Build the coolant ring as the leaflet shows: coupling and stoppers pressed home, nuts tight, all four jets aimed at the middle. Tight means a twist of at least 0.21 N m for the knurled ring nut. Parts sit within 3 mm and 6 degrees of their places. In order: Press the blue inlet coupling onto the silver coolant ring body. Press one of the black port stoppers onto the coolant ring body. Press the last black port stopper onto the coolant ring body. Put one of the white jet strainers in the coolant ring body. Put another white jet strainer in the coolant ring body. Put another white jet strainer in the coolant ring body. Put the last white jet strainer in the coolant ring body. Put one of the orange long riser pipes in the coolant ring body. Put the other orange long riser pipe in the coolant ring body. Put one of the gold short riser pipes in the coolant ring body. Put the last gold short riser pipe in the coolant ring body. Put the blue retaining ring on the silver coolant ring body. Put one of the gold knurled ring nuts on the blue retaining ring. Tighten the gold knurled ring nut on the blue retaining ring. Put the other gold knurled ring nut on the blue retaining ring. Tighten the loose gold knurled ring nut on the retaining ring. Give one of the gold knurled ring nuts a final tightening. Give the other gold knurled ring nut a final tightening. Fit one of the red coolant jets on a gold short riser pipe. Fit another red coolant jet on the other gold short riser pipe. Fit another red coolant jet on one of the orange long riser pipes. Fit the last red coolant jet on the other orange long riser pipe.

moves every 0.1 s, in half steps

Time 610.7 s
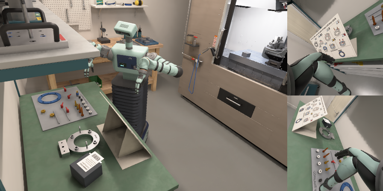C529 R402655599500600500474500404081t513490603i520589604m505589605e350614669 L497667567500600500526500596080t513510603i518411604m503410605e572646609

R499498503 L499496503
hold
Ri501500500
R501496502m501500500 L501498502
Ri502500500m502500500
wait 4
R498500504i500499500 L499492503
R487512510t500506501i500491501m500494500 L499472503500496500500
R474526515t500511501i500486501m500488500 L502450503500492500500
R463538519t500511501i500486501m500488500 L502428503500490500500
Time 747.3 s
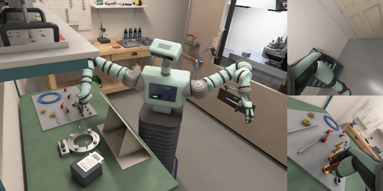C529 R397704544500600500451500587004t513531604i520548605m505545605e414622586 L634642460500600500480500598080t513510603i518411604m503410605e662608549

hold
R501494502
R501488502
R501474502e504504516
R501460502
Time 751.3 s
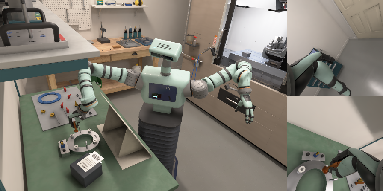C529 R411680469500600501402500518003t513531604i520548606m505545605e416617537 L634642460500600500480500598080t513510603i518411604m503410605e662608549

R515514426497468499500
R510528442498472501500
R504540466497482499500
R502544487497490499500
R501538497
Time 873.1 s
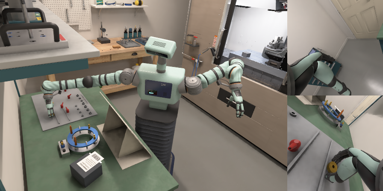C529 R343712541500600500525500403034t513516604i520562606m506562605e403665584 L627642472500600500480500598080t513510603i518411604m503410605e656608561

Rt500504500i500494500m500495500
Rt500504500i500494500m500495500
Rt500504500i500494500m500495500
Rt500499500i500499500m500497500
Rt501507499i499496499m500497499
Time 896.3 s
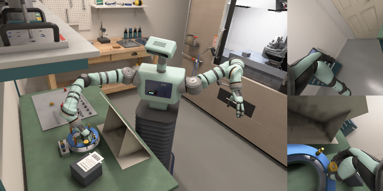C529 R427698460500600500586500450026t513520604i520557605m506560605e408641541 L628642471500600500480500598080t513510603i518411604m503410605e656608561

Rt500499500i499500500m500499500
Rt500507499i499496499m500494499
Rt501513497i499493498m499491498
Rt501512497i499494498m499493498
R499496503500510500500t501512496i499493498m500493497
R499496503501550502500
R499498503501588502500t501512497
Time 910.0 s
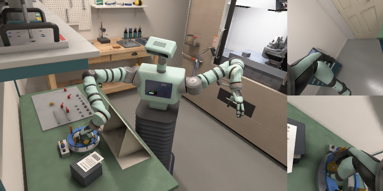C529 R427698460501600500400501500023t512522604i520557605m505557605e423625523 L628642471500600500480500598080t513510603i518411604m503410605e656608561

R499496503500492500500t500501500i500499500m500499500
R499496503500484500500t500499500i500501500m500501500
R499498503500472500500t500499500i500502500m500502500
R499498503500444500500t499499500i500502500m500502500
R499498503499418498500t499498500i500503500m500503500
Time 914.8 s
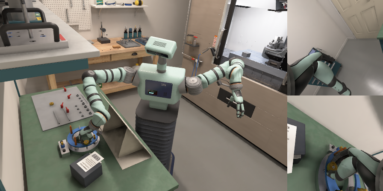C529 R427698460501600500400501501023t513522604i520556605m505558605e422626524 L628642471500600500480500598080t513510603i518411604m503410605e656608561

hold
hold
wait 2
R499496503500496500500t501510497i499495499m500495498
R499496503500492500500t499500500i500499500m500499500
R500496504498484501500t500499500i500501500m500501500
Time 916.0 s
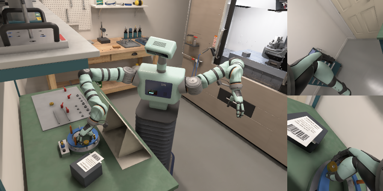C529 R427699460500600501424501436033t513517605i521562606m506563606e413628536 L628642472500600500480500598080t513510603i518411604m503410605e656608561

R499496503499404498500t500497500
R499496503499402498500
R497496504499402498500i499500500
R497498504499404498500
R499496503496408497500
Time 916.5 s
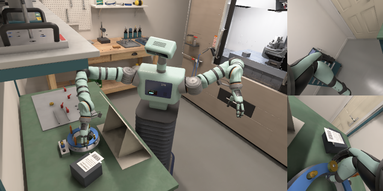C529 R427699461500600502504502400037t513515605i520564606m506564606e406630550 L627642472500600500480500598080t513510603i518411604m503410605e656608561

R499494498496412497500
R497496499499410498500e497548490
R498496501499406498500
R500496500498422496500
R503496501499444498500
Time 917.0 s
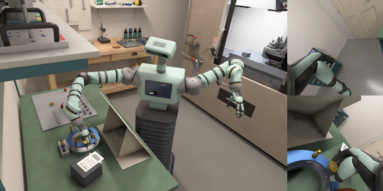C529 R426698460500600500573500432037t513515605i520564606m506564606e406641546 L627642471500600500480500598080t513510603i518411604m503410605e656608561

R501496502499470498500
R501496502500490500500
R502498504500498500500
hold
hold
Rt500502500i500497500m500497500
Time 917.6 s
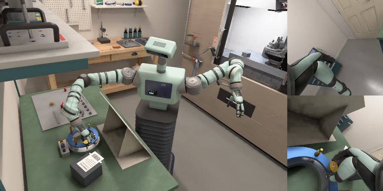C529 R426698461500600500579500439037t513515605i520564606m506564606e407643544 L627642472500600500480500598080t513510603i518411604m503410605e656608561

Rt500506500i500494500m500494500
Ri500494500
R501496502t500505500i500493500
Rt500505500i500499499m500500499
Rt500505500
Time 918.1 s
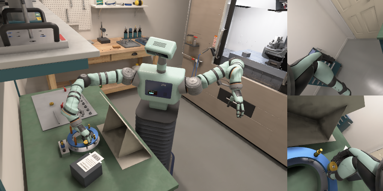C529 R427698460500600500579500439026t513521605i520559606m506560606e407643544 L628642471500600500480500598080t513510603i518411604m503410605e656608561

Rt500502499i500495499m500497499
Rt501509497i499490498m500492498
Rt501516495i499486497m499488497
Rt502519494i498487497m499488496
R499496503500502500500
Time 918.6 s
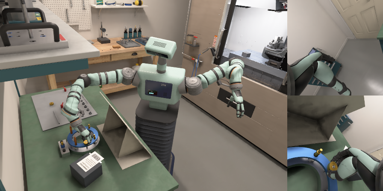C529 R427698460500600500579500439022t513522604i520556606m505557605e407643544 L628642471500600500480500598080t513510603i518411604m503410605e656608561

R497496504501536502500
R497498504501576502500
R497498504500592500500e492452532
R497498504500592500500
R500498504500590500500
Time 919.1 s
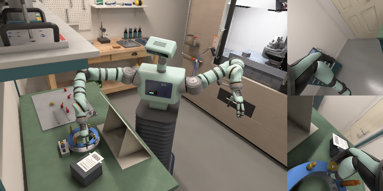C529 R427699460500600502520502402022t513523604i520557606m505558605e405633550 L628642472500600500480500598080t513510603i518411604m503410605e656608561

R500498504498588501500
R499498503498590501500
R499496503498596501500
R499496503498602501500
R499498503501604502500e535492429
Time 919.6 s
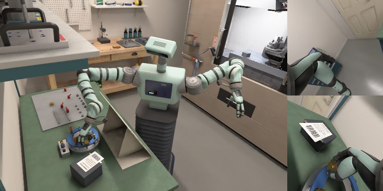C529 R427699460502600500435501424022t514523604i520557606m505557605e408630544 L628642471500600500480500598080t513510603i518411604m503410605e656608561

R499498503501602502500t500518494i498487496m500491497
R498496501501602502500
R498496501501596502500
R499496503501574502500
R500496504501548502500
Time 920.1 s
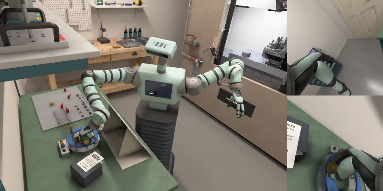C529 R427699460501600500400501497022t513522604i520556605m505557605e420628526 L628642471500600500480500598080t513510603i518411604m503410605e655608561

R500496504501522502500
R500496504500506500500
hold
hold
R499496503500500500500
hold
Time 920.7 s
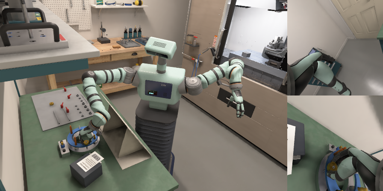C529 R427699460501600500400501503022t512522604i520556605m505557605e422627523 L628642471500600500480500598080t513510603i518411604m503410605e655608561

hold
hold
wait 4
R499496503500496500500t501517495i499490497m500493498
R500496504500492500500t500507498i499496499m500497499
R500496504500484500500t500499500i500501500m500501500
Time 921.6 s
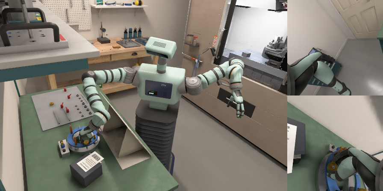C529 R427699460500600500400500500023t513521604i520556606m505557605e422627524 L628642471500600500480500598080t513510603i518411604m503410605e656608561

R499496503500470500500
R500496504499444498500t499498500i500501500m500502500
R500498504499418498500t499498500i500502500m500502500
R500498504500406500500t499496500i500505500m500504500
R499498503499406498500t500495500i500506500m500504500
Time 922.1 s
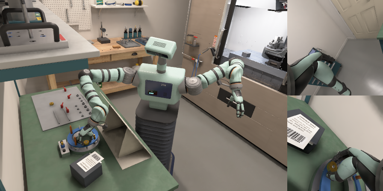C529 R427698460500600501417501444030t512518604i520560606m505560605e412630536 L628642472500600500480500598080t513510603i518411604m503410605e656608561

R499498503499406498500t500497500i500505499
R499498503497404499500i500502500m501502500e474502557
R497496504497404499500
R497496504499404498500i500499500
R499498503499406498500
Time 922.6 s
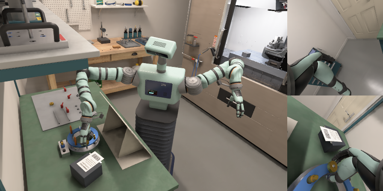C529 R427699461499600502493502400037t512515604i520564606m505564606e406631550 L628642472500600500480500598080t513510603i518411604m503410605e656608561

R498496501498410496500
R497496499498410496500
R499496498499408498500
R500496500499424498500
R501496502498448496500
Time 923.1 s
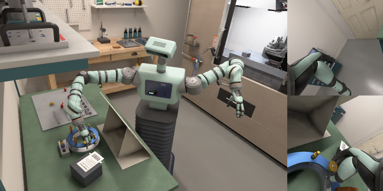C529 R426698460499600500568501427036t512515604i520563605m506564606e406640547 L627642471500600500480500598080t513510603i518411604m503410605e656608561

R501496502499472498500
R502498504
hold
hold
Rt500502500i500498500m500497500
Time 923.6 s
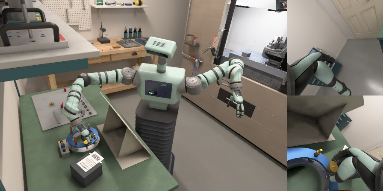C529 R426698461500600500577500436036t512515604i520563605m506564606e407642545 L627642472500600500480500598080t513510603i518411604m503410605e656608561

Rt500505500i500495500m500494500
hold
Rt500505500i500495500m500494500
Rt500504500i499500500m500500499
Rt500504500i500501500
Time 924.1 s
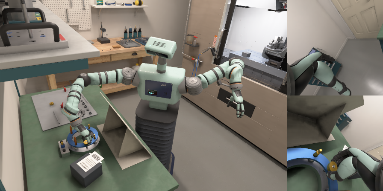C529 R427698460500600500577500436027t512521605i520560606m506560606e407642545 L628642471500600500480500598080t513510603i518411604m503410605e656608561

R499498503500504500500t500501500i500498500m500497499
R499498503500538500500t501508498i499493499m500492498
R499498503501580502500t502515496i499489498m499488497
R500498504501594502500t502519494i498488497m499488496
R500496504500592500500i498488497m499488496e501450511
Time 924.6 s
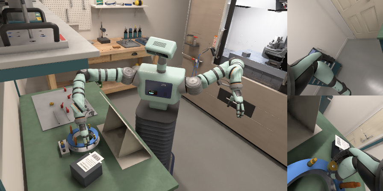C529 R426699460500600502530502405023t512523604i520558606m505558605e405635550 L628642472500600500480500598080t513510603i518411604m503410605e656608561

R502496504499588498500
R502498504498588501500
R501496502498592501500
R501496502498596501500
R501496502499600503500
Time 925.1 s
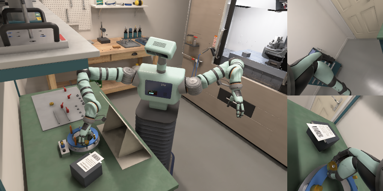C529 R427699460501600501446501416023t513522604i520558606m505557605e408630546 L628642472500600500480500598080t513510603i518411604m503410605e656608561

R500496500501604502500e538488427
R500496500501604502500
R500496500501602502500
R500496500501592502500
R501496502502572504500t502520493i499490497m500491497
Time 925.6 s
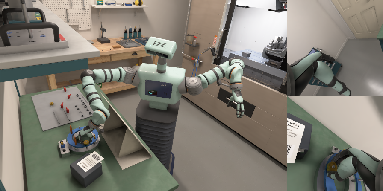C529 R427699460502600500400502491023t512521604i519557605m505556605e419627527 L628642471500600500480500598080t513510603i518411604m503410605e656608561

R499496503501548502500
R499496503501522502500
R499496503501506502500
hold
hold
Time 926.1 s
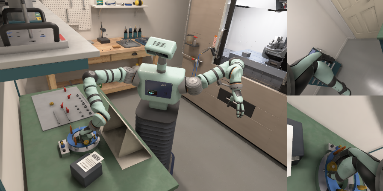C529 R427699460501600500400501507023t512522604i520557605m505557605e423626522 L628642471500600500480500598080t513510603i518411604m503410605e656608561

R499496503500496500500t502512497i499494498m500494498
R499496503500492500500t500502500i500499500m500499500
R498496501500484500500t500499500i500501500m500501500
R501496502500472500500t500499500i500501500m500502500
R501496502499444498500t500499500i500502500m500502500
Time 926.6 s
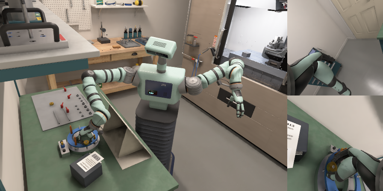C529 R427699460500600501401500488027t512520604i520559606m505559606e421627525 L628642471500600500480500598080t513510603i518411604m503410605e656608561

R499496503499420498500t500498500i500502500m500503500
R498498505497410499500t500495500i500505500m500505500
R500498504497406499500i500504500e458506566
R499498503499406498500t501497500
R499498503499406498500
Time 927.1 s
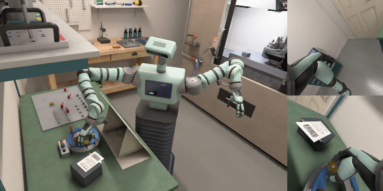C529 R427699460500600501445501416036t512515604i520563606m505564606e410629542 L628642472500600500480500598080t513510603i518411604m503410605e656608561

R499496503499406498500
R497496504499408498500
R497498504499410498500
R496498502499410498500
R497496499499410498500
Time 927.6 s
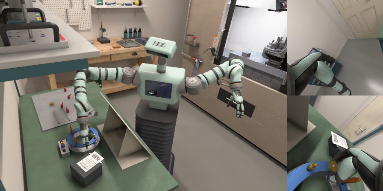C529 R426699461499600502529502404036t513515604i520563606m505564606e406632551 L627642472500600500480500598080t513510603i518411604m503410605e656608561

R499496498498410496500
R501496502498426496500
R501496502498448496500
R501496502499472498500
hold
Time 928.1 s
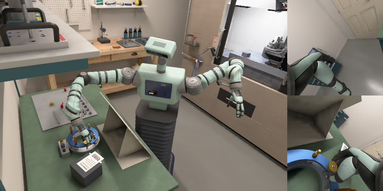C529 R426698460500600500572500430036t513515604i520563606m505564606e406640546 L627642471500600500480500598080t513510603i518411604m503410605e656608561

hold
hold
R501498502t500503500i500497500m500497500
Rt500505500i500494500m500494500
Rt500505500
Rt500505500i500494500m500494500
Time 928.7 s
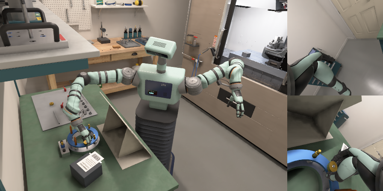C529 R426699460500600500571500430029t513519604i520560606m505560606e406640546 L627642471500600500480500598080t513510603i518411604m503410605e656608561

Rt500504500i500499499m500499499
Rt500504500
Rt500502499i500496499m500496498
Rt501509498i499492499m500492498
Rt501516495i498488497m500488496
Rt501518494i498487497m500488496
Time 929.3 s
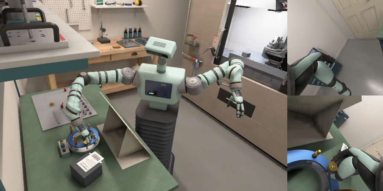C529 R427699460500600500571500430023t513522604i520557605m505558605e406640546 L628642471500600500480500598080t513510603i518411604m503410605e656608561

R499496503500504500500
R499496503500536500500
R499498503501574502500
R498498505501588502500i498489497e499446519
R500498504500586500500
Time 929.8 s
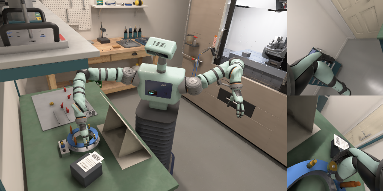C529 R427699460500600501526501403022t512523604i520557605m506558605e406633550 L628642472500600500480500598080t513510603i518411604m503410605e656608561

R500498504500586500500
R500498504500586500500
R499498503498590501500t504518495
R499496503498594501500
R499498503498596501500
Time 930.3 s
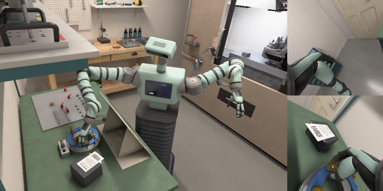C529 R427699460501600500444501417022t513522604i520557605m506557605e408628545 L628642471500600500480500598080t513510603i518411604m503410605e656608561

R501498502501596502500
R500498500501598502500e547488423
R500498500501598502500
R501496502501586502500
R501496502501566502500
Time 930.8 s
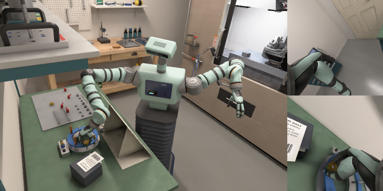C529 R427699460501600499401501487022t513522604i520556605m506557605e419626527 L628642471500600500480500598080t513510603i518411604m503410605e656608561

R499496503501542502500
R499496503501518502500
Rt503520493m499491497
hold
hold
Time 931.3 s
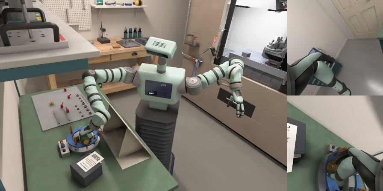C529 R427699460500600500400500500022t513522604i520556605m505557605e423625523 L628642471500600500480500598080t513510603i518411604m503410605e656608561

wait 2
Rt502518494i499490497m500492497
R499496503500498500500t501509498i499495499m500496499
R499496503500494500500t500499500i499500500m500500501
R499498503500484500500i500501500m500501500
R501498502500470500500t500499500i500502500m500502500
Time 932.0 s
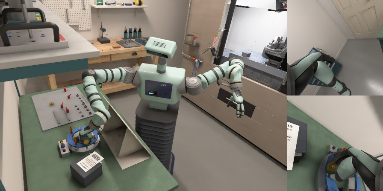C529 R427699460500600500400500494026t513519604i520557606m505557606e422625525 L628642471500600500480500598080t513510603i518411604m503410605e656608561

R501498502499444498500t500499500i500502500m500503499
R499498503499420498500t500497500i500503500m500503500
R498498505500410500500t500494500i500505500m500505500
R498498505500408500500t500496500e460506565
R499498503499406498500m501502500
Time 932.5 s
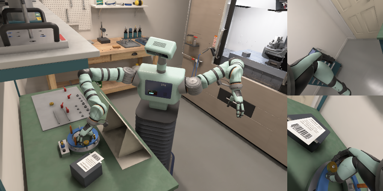C529 R427699460500600501429500430035t513515604i520563606m505563606e411628539 L628642472500600500480500598080t513510603i518411604m503410605e656608561

R499498503499406498500
R499496503499406498500
R500498504501406497500
R499496503498408496500
R496496500496410497500e491538509
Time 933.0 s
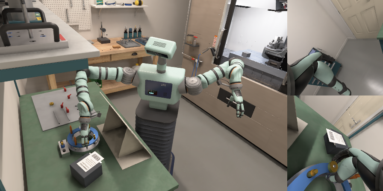C529 R427699461500600502510502401036t513515604i520564606m506563606e406630550 L628642472500600500480500598080t513510603i518411604m503410605e656608561

R496496500499412498500
R498498501499412498500
R503496501498426496500
R503496501498448496500
R501498502499472498500
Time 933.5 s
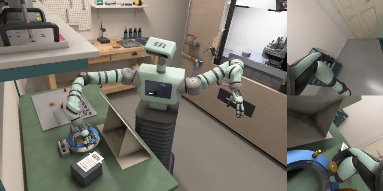C529 R426699460500600500573500431036t513515604i520564606m506563606e406641546 L627642471500600500480500598080t513510603i518411604m503410605e655608561

R502498504500490500500
hold
R501496502
Rt500502501i500497500m500497500
Rt500505501i500494500m500494500
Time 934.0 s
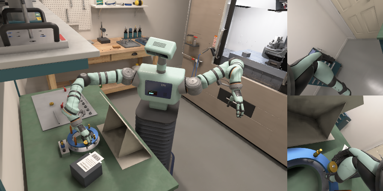C529 R426699460500600500576500435035t513515605i520562606m506562606e406642545 L627642472500600500480500598080t513510603i518411604m503410605e655608561

Rt500505500i500494500
Rt500506500i500494500m500494500
Rt500506499i500499499m500499499
hold
Rt500506499i499494499m500495499
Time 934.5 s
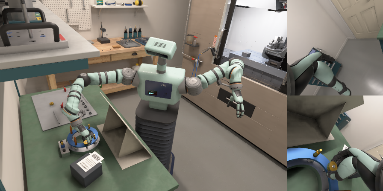C529 R426699460500600500576500435026t513521605i520559605m506559605e406642545 L628642471500600500480500598080t513510603i518411604m503410605e655608561

Rt501513496i499490498m499491497
R499496503500506500500t502519494i498486497m499487496
R499498503501542502500e494476519
R499498503501582502500t502519494
R498498505500596500500
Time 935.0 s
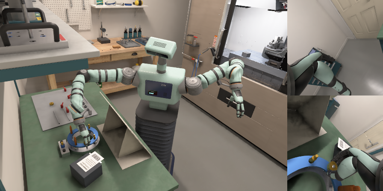C529 R427699460499600501543501410022t514522604i520557606m505557605e405636549 L628642472500600500480500598080t513510603i518411604m503410605e656608561

R500498504499590498500
R500498504499588498500
R502498504500590500500
R501496502500596500500
R501496502498602501500e521492450
